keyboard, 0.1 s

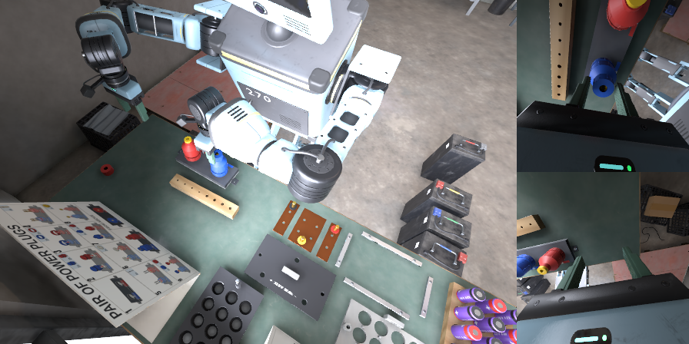R -381 580 587, 0 100 1, -86 0 51, 70. L -113 634 464, 0 100 1, 45 -2 89, 44. Base. Camera 754, 3 85 53, 100 -3 0

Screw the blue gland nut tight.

L> q12 x1
